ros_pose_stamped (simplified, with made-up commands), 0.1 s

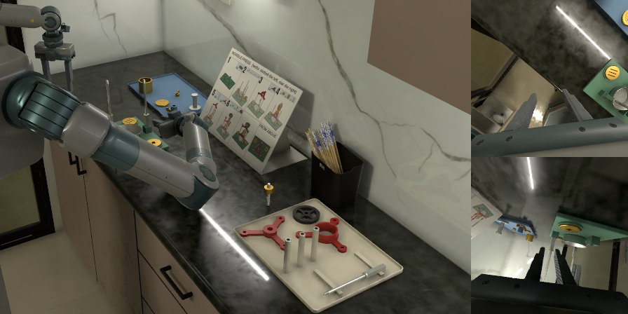R 688 51 94, 31 89 -34, -95 28 -12, 25. L 577 440 139, 0 0 -100, 50 -87 0, 67. Base. Camera -673 -1359 1140, 67 53 -52, 63 -78 1
right_pose: {position: {x: 0.6883, y: 0.0511, z: 0.0939}, orientation: {x: -0.516, y: 0.636, z: 0.304, w: 0.487}}
right_gripper: {position: 0.0252}
left_pose: {position: {x: 0.5771, y: 0.4403, z: 0.1394}, orientation: {x: -0.966, y: -0.258, z: -0.001, w: 0.002}}
left_gripper: {position: 0.0667}
base: {forward: 0.0000, left: 0.0000, turn_left: 0.000}

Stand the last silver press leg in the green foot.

right_pose: {position: {x: 0.6746, y: -0.0379, z: 0.1031}, orientation: {x: -0.585, y: 0.619, z: 0.231, w: 0.470}}
left_pose: {position: {x: 0.5771, y: 0.4405, z: 0.1392}, orientation: {x: -0.966, y: -0.258, z: -0.001, w: 0.002}}
base: {forward: 0.0000, left: 0.0001, turn_left: 0.001}
